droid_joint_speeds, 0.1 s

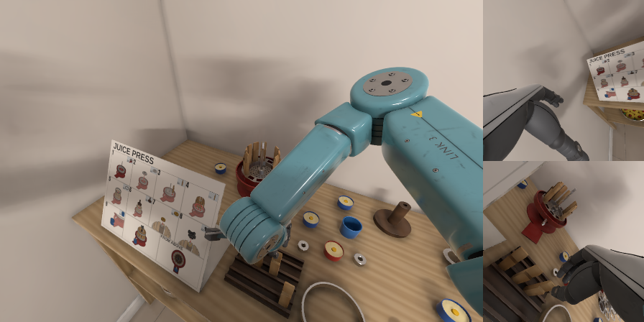R joints 109 24 -120 135 77 -103 153, 330 -192 993, -15 -14 -98, 67 -74 0, 18, tips 15 30 125, 21 63 125, 4 63 125. L joints 82 69 -30 111 79 -107 31, 430 387 1268, 0 0 -100, -100 0 0, 96, tips 15 12 123, 21 -106 124, 4 -106 125. Torso joints 358. Base. Head -20 37. Camera 133 -30 1428, 75 -27 -60, -34 -94 0

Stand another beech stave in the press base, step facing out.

[-0.12, -0.04, -0.09, -0.06, -0.15, 0.04, 0.04, 0.81, 0.000, 0.000, 0.000, 0.000, 0.000, 0.000, 0.000, 0.000, 0.000, 0.00, 0.00, 0.00, 0.00, 0.00, 0.00, 0.00, 0.00, 0.000, 0.000, 0.000, 0.000, 0.000, 0.000, 0.000, 0.000, 0.000, 0.000, 0.000, 0.000, 0.00, 0.00, 0.00]
